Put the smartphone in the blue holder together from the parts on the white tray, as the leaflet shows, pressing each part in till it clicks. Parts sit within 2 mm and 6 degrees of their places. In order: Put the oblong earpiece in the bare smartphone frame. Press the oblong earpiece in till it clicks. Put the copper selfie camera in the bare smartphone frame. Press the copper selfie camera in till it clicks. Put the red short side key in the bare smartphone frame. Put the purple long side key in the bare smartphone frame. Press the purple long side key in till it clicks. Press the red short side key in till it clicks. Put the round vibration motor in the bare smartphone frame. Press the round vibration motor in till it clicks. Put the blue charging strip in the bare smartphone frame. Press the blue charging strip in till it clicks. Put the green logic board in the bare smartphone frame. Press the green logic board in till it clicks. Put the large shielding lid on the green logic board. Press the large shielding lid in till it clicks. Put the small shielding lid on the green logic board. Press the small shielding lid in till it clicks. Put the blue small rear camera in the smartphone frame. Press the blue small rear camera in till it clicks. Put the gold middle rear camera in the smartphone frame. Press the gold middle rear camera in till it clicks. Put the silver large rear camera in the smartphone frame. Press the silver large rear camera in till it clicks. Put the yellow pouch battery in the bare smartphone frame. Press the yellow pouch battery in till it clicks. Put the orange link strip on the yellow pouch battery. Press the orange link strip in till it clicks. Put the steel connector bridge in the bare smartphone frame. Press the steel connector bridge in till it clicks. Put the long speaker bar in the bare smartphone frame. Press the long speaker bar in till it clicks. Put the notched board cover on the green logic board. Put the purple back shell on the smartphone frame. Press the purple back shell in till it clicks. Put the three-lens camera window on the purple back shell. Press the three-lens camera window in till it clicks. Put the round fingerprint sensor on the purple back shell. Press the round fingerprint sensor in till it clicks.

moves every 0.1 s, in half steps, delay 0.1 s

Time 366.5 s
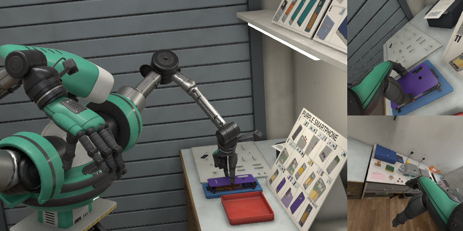C516 R457590486499600500590501456096t515488623i521606624m504606625r487607622l472604602e365584515 L536690706500600500509500400058t514490625i523419626m506416626r490457556l478458551e485590722

L499512497501502498500
L501510498
L501508498
L501504498
L500502500
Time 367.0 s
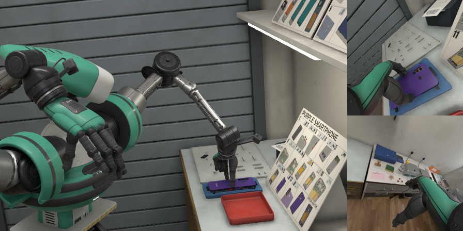C516 R457590486499600500590501456096t515488623i521606624m504606625r487607622l472604602e365584515 L536693705501600500508500400058t514490625i523419626m506416626r490457556l478458551e487592722

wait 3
Lt502488499i500504499m500506498r500500501
Lt501495500i500500499m500502499r500501504l501502502
Lt501502500i500495500m500497500r500502508l501503504
Lt501505500i500493500m500496500r500501506l500501504
Lt501506500m500496500r500500502l500501503
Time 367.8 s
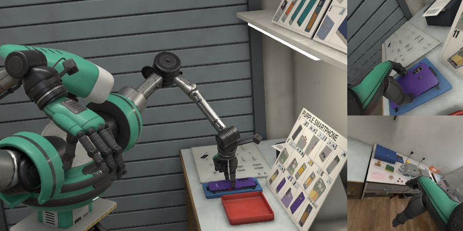C516 R457590486499600500590501456096t515488623i521606624m504606625r487607622l472604602e365584515 L536693705501600500508500400058t515490625i523417625m506416625r490459560l479460554e487592722

Lt500504500r500500502
Lt500501500l500500502
Lr500500502
L500496500r500500502l501500502
L500490500r500501501l501500502
L498482499502508501500t500495500i500506500m500506500r500501501
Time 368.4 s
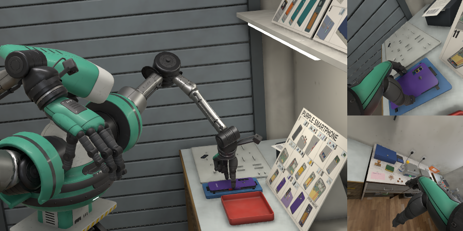C516 R457590486499600500590501456096t515488623i521606624m504606625r487607622l472604602e365584515 L536693705501600500508500400068t515495625i523412625m506412625r490459565l478461558e487592722

L497476498502524501500t500490500i500512500m500511500l500500501
L497472498500534500500t500489500i500513500m500512500
L497472498500536500500t500489500i500511500m500511500
L497478498499528502500t500492500i500505500m500505500
Lt500497500i500503500m500503500
